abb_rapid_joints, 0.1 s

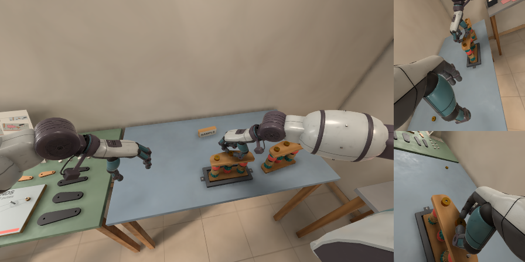R joints 57 78 -67 124 61 -42 16, 525 -298 943, -1 0 -100, 81 58 -1, 8, tips 24 38 132, 26 78 135, 9 56 79. L joints 86 63 -86 128 81 -49 -6, 499 118 1028, 0 0 -100, -34 94 0, 79, tips 22 -8 153, 34 -107 155, 9 -108 155. Torso joints 545. Camera 138 -22 1527, 69 -19 -70, -27 -96 0
T_ROB_R: MoveAbsJ [56.8,77.8,-66.6,124.3,60.9,-42.1,16.0], vmax, fine, tool0;
T_ROB_R: g_MoveTo 8.4;
T_ROB_R: Set_thumb [23.7,38.1,132.4];
T_ROB_R: Set_index [26.2,78.3,134.5];
T_ROB_R: Set_middle [9.0,55.6,78.7];
T_ROB_L: MoveAbsJ [85.5,62.7,-86.0,127.9,81.2,-49.2,-6.0], vmax, fine, tool0;
T_ROB_L: g_MoveTo 78.8;
T_ROB_L: Set_thumb [21.5,-8.2,153.4];
T_ROB_L: Set_index [34.0,-107.4,155.0];
T_ROB_L: Set_middle [9.4,-107.5,154.8];
Set_torso [544.8];

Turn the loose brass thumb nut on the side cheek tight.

T_ROB_R: MoveAbsJ [50.9,76.8,-61.9,128.1,43.8,-49.2,41.6], vmax, fine, tool0;
T_ROB_R: g_MoveTo 0.0;
T_ROB_R: Set_thumb [25.3,42.8,130.9];
T_ROB_R: Set_index [26.4,74.3,133.3];
T_ROB_R: Set_middle [9.0,55.8,78.8];
T_ROB_L: MoveAbsJ [85.5,62.7,-86.1,127.8,81.2,-49.2,-6.1], vmax, fine, tool0;
T_ROB_L: Set_thumb [21.7,-8.2,153.4];
T_ROB_L: Set_index [34.0,-107.6,155.0];
T_ROB_L: Set_middle [9.4,-107.7,154.8];
